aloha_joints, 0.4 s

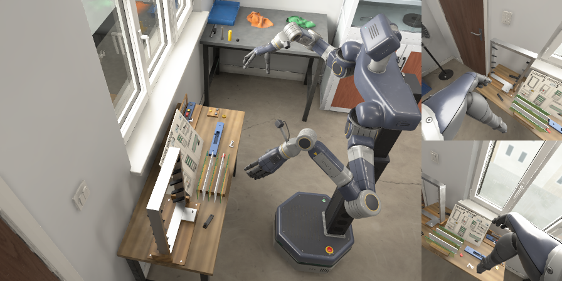R joints 60 85 -55 112 71 -82 50, 494 -203 612, 18 26 -95, 98 0 19, 96, tips 15 -12 123, 21 106 124, 4 106 125, -13 107 122, -28 104 102. L joints 84 75 -65 119 64 -83 89, 464 315 541, 35 -48 -81, -66 -74 15, 96, tips 15 12 123, 21 -106 124, 4 -106 125, -13 -107 122, -28 -104 102. Torso joints 736. Base. Camera 534 1182 1617, 9 -66 -74, -99 -13 -1
[1.458, 1.300, -1.137, 2.069, 1.114, -1.445, 1.554, 1.00, 0.015, 0.012, 0.123, 0.021, -0.106, 0.124, 0.004, -0.106, 0.125, -0.013, -0.107, 0.122, -0.028, -0.104, 0.102, 1.053, 1.483, -0.967, 1.958, 1.244, -1.425, 0.872, 1.00, 0.015, -0.012, 0.123, 0.021, 0.106, 0.124, 0.004, 0.106, 0.125, -0.013, 0.107, 0.122, -0.028, 0.104, 0.102, 0.736, 0.000, 0.000, 0.000]

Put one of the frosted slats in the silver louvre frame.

[1.457, 1.301, -1.136, 2.071, 1.115, -1.447, 1.557, 1.00, 0.015, 0.012, 0.123, 0.021, -0.106, 0.124, 0.004, -0.106, 0.125, -0.013, -0.107, 0.122, -0.028, -0.104, 0.102, 1.055, 1.482, -0.966, 1.959, 1.245, -1.425, 0.869, 1.00, 0.015, -0.012, 0.123, 0.021, 0.106, 0.124, 0.004, 0.106, 0.125, -0.013, 0.107, 0.122, -0.028, 0.104, 0.102, 0.736, 0.056, 0.080, -0.025]
